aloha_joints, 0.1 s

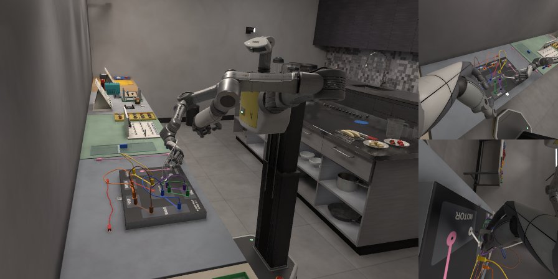R joints 47 54 -71 113 115 -26 -122, 530 -41 80, 52 60 -61, -72 69 8, 0, tips 18 39 122, 19 63 123, 7 49 67, -11 47 59. L joints 94 108 -88 117 139 -61 20, 465 372 402, -42 -54 -73, -90 29 31, 14, tips 16 -29 122, 18 -72 124, 7 -47 80, -11 -43 71. Torso joints 846. Base. Camera 841 1479 759, -31 -90 -32, -95 31 4
[1.643, 1.885, -1.532, 2.047, 2.423, -1.060, 0.343, 0.14, 0.016, -0.029, 0.122, 0.018, -0.072, 0.124, 0.007, -0.047, 0.080, -0.011, -0.043, 0.071, 0.821, 0.949, -1.232, 1.977, 2.016, -0.450, -2.129, 0.00, 0.018, 0.039, 0.122, 0.019, 0.063, 0.123, 0.007, 0.049, 0.067, -0.011, 0.047, 0.059, 0.846, 0.000, 0.000, 0.000]

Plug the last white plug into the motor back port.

[1.643, 1.885, -1.532, 2.047, 2.423, -1.060, 0.343, 0.14, 0.016, -0.029, 0.122, 0.017, -0.072, 0.124, 0.007, -0.047, 0.080, -0.011, -0.043, 0.071, 0.781, 0.936, -1.193, 1.953, 2.049, -0.477, -2.182, 0.00, 0.019, 0.055, 0.116, 0.021, 0.046, 0.115, 0.007, 0.049, 0.067, -0.011, 0.047, 0.060, 0.846, 0.000, 0.000, 0.000]
